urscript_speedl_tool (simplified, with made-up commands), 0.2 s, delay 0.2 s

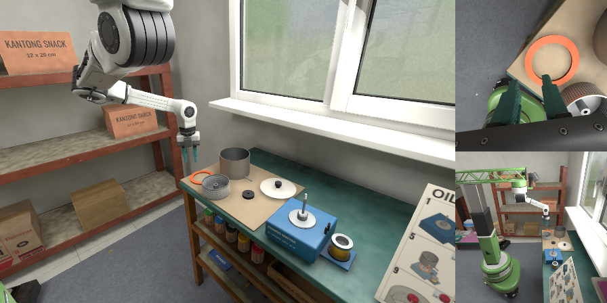R -177 450 870, 0 100 0, 99 0 10, 33. Base. Camera 562, -1 43 90, 100 2 0

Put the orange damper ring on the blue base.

speedl(in_tool([-0.009, -0.008, 0.139, 0.00, 0.00, 0.00]), a=5)
rq_move(167)
set_base([0.000, 0.000, 0.00])
